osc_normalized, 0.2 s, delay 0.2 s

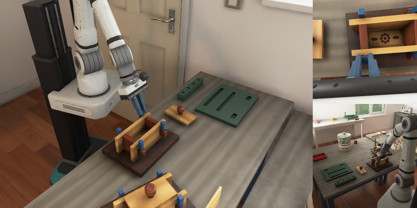R 408 -200 113, 36 -11 -92, -29 -96 0, 13. Base. Camera 740 -938 723, -28 76 -58, 94 35 0

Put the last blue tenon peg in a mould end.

[0.000, 0.000, 0.000, 0.000, 0.000, 0.000, 1.00, 0.000, 0.000, 0.000]
